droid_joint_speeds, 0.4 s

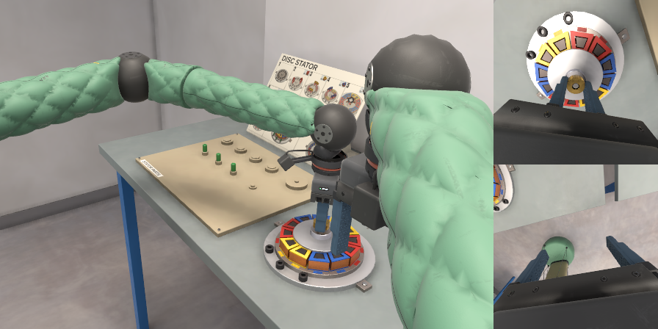R joints 108 75 -85 121 -74 107 -132, 586 -430 1124, 0 0 -100, 0 -100 0, 110. L joints 94 14 -94 84 94 -88 -160, 818 -119 935, 0 1 -100, 76 64 0, 31. Torso joints 581. Camera 245 -657 1437, 52 73 -44, 82 -57 2

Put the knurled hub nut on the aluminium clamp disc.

[0.00, 0.00, 0.00, 0.00, 0.00, 0.00, 0.00, 0.00, 0.00, 0.00, 0.00, 0.00, 0.00, 0.00, 0.00, 0.63, 0.000]
